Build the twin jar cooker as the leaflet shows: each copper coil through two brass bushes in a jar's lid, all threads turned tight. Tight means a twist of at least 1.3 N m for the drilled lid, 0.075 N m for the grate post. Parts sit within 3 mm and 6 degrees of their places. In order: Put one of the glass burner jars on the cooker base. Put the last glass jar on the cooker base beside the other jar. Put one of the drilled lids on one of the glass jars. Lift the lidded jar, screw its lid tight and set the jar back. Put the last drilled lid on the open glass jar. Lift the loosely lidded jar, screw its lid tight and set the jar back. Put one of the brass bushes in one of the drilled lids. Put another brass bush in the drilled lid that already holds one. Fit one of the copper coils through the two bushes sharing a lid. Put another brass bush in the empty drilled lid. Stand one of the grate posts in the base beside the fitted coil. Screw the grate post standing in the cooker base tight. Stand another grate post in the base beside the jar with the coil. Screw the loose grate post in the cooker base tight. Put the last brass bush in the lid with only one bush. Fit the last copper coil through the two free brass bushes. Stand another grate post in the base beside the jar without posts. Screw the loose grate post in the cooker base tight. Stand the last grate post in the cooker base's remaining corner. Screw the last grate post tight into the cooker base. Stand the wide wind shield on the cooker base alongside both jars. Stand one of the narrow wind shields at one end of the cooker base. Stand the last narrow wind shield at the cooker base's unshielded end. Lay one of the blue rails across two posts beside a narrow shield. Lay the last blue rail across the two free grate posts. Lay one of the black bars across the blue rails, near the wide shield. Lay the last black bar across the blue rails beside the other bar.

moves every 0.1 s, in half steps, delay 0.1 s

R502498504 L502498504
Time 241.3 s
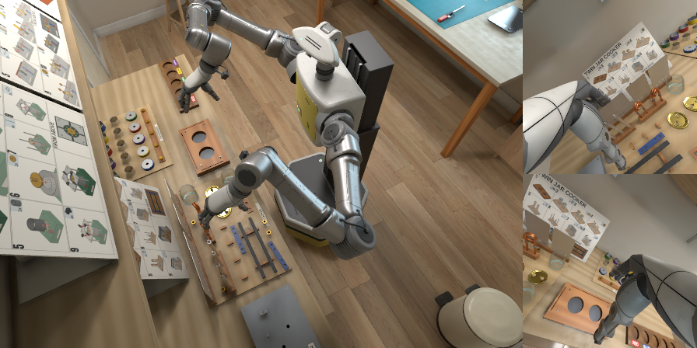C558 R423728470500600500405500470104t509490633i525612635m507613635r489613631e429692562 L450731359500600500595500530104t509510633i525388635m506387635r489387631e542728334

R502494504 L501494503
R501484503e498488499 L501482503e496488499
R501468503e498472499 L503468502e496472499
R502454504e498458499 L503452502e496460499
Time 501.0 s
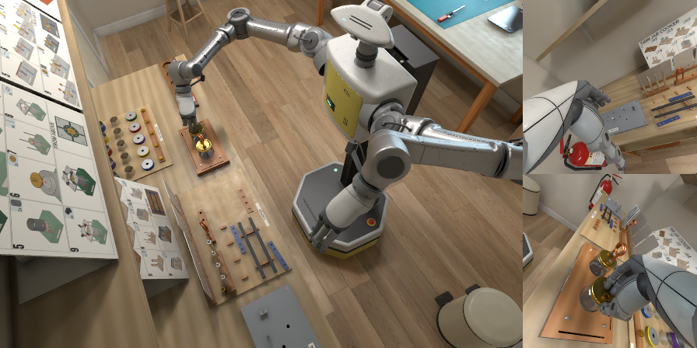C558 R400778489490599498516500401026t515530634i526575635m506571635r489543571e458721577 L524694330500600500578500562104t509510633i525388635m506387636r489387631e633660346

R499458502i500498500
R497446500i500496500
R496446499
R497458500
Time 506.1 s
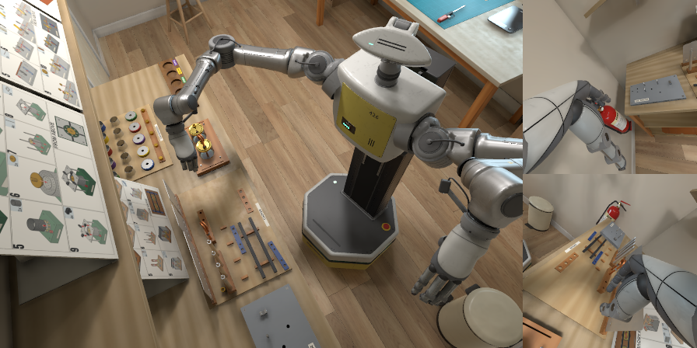C558 R413754419491599496541500409013t515530634i517571636m507547580r489543572e444711520 L575694302500600500559500581104t509510633i525388635m506387636r489387631e676660346

R522436437502510499500
R526430424501512497500
R529436418501512497500
R529448411501512497500
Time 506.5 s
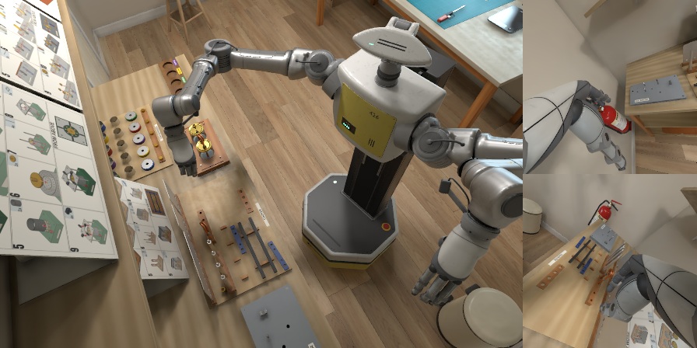C558 R417742405492600497535500406013t515530634i517571636m507547580r489543572e441708511 L575694302500600500559500581104t509510633i525388635m506387636r489387631e676660346

R531462407499514498500
R534478400499516498500e489492416
R536488399499516498500e494496415
R534496397499516498500e496498408
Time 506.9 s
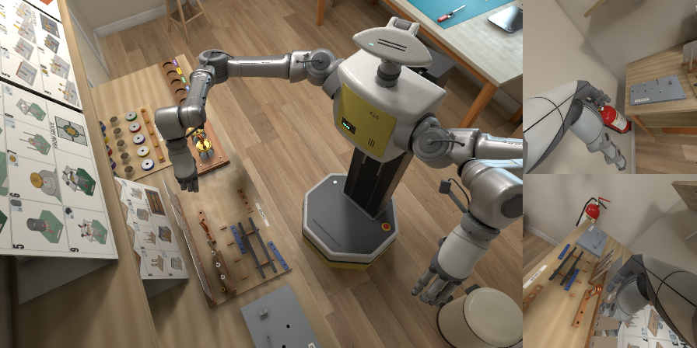C558 R424735383494600499524500403013t515530634i517571636m507547580r489543572e438706490 L575694301500600500559500581104t509510633i525388635m506387636r489387631e676660346

R534500397499516498500
R534498397499516498500
R536500399499514498500
R534500400499514498500
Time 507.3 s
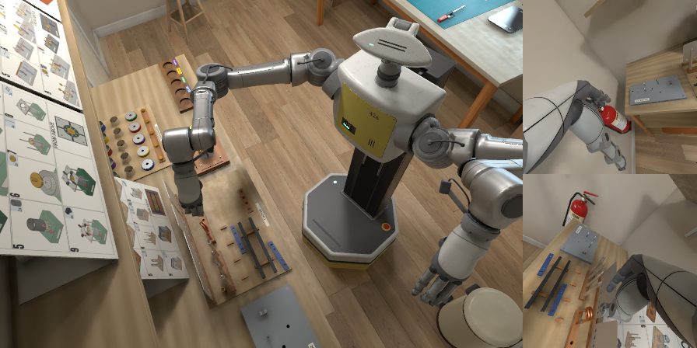C558 R430735364496600500514501401013t515530634i517571636m507547580r489543572e438706475 L575694301500600500559500581104t509510633i525388635m506387636r489387631e676660346

R533502398499516498500
R533508398497516499500
R534516400497516499500
R531532407499516498500e535510412
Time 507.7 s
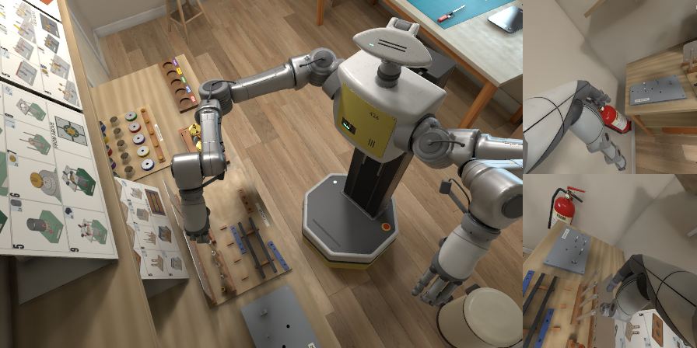C558 R437736342498600501503501400013t515530634i517571636m507547580r489543572e442705455 L575694301500600500559500581104t509510633i525388635m506387636r489387631e676660347

R529544411499514498500e540514413
R525550418497512499500e540518420
R522550429497512499500
R518540447
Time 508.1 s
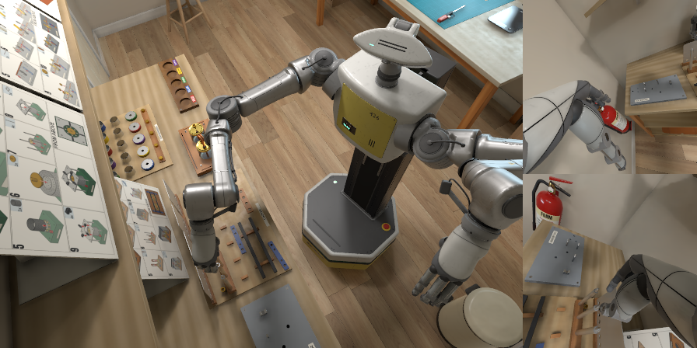C558 R443745324500600501494501400013t515530634i517571636m507547580r489543572e450707437 L575694301500600500559500581104t509510633i525388635m506387636r489387631e676660347

R513530465498506501500
R504516485
hold
hold
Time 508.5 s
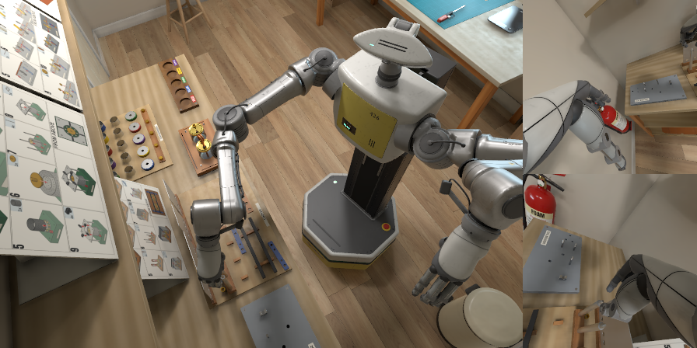C558 R445750317500600501490501401013t515530634i517571636m507547580r489543572e456710429 L575694301500600500559500581104t509510633i525388635m506387636r489387631e676660347

hold
hold
hold
R501498504
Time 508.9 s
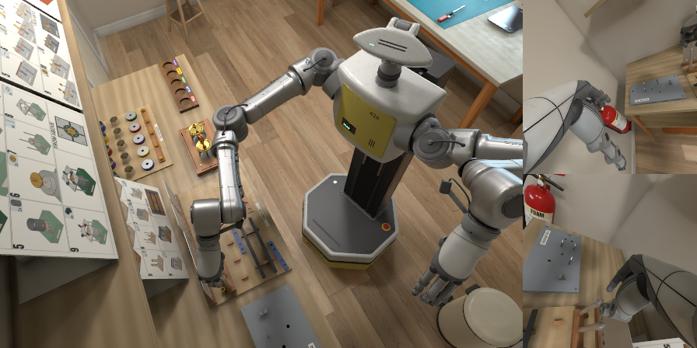C558 R445750317500600501490501401013t515530634i517571636m507547580r489543572e456710429 L575694301500600500559500581104t509510633i525388635m506387636r489387631e676660347

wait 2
R501498504
hold
R501498504
R501506504497500499500
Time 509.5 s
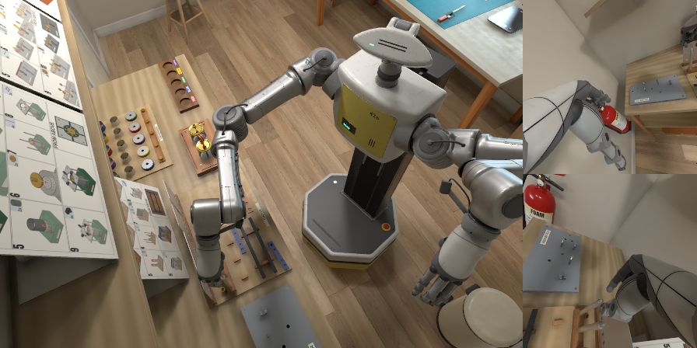C558 R445750317500600501490501401013t515530634i517571636m507547580r489543572e455711429 L575694301500600500559500581104t509510633i525388635m506387636r489387631e676660347

R502520506
R500532507
R501534504
R502536503
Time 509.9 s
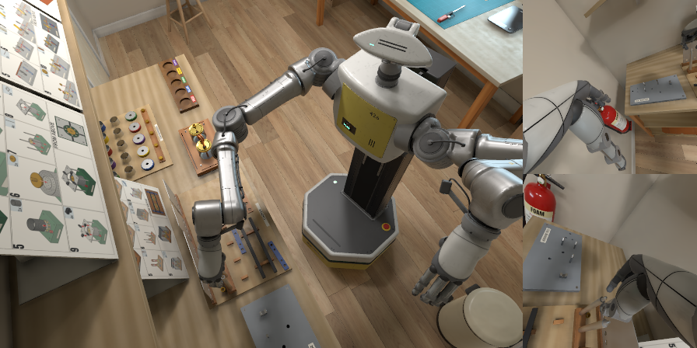C558 R445756317500600500490500401013t515530634i517571636m507547580r489543572e455714431 L575694301500600500559500581104t509510633i525388635m506387636r489387631e676660347

R502534503
R501524504
hold
hold
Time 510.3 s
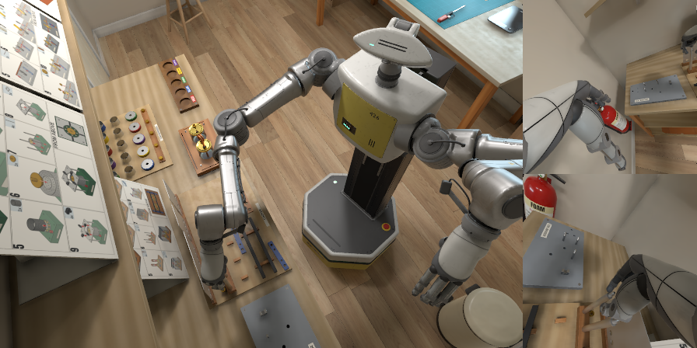C558 R445761317500600500490500401013t515530634i517571636m507547580r489543572e455717431 L575694301500600500559500581104t509510633i525388635m506387636r489387631e676660347

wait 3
Rt501503500i500496500
Rt501504500i500494500
Rt501504500i500494500
Rt500504500i500494500
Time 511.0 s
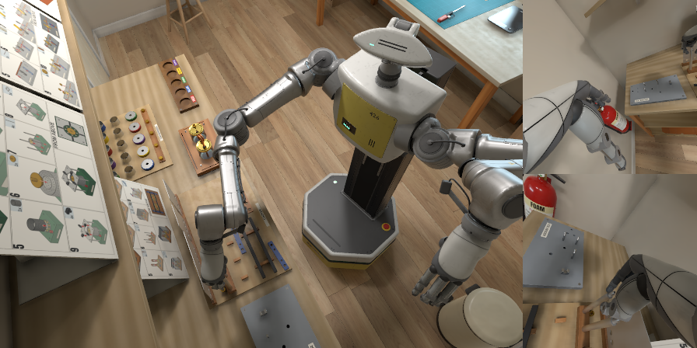C558 R445761317500600500490500401009t516532634i517568636m507547580r489543572e455718431 L575694301500600500559500581104t509510633i525388635m506387636r489387631e676660347

Rt501503500i501494500
Rt501504500i501494499
Rt499500500i500497499
Rt501506498i501493497m500500499r500500499
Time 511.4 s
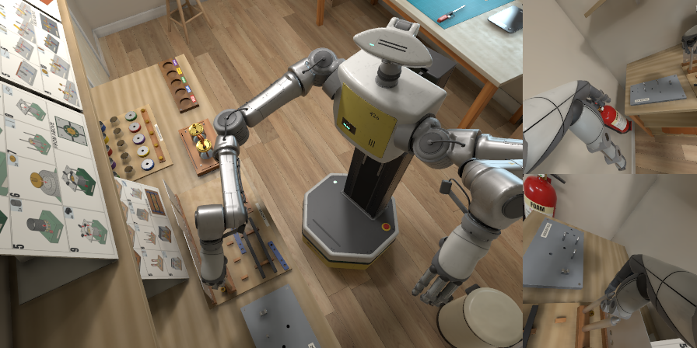C558 R445761317500600500490500401003t516535634i517562636m507547580r489543572e455718431 L575694301500600500559500581104t509510633i525388635m506387636r489387631e676660347

Rt501511496i502489496m500500496r500500497
Rt501515495i502486495
Rt501514496m500500496r500500497
Rt501513496m500500497r500500497
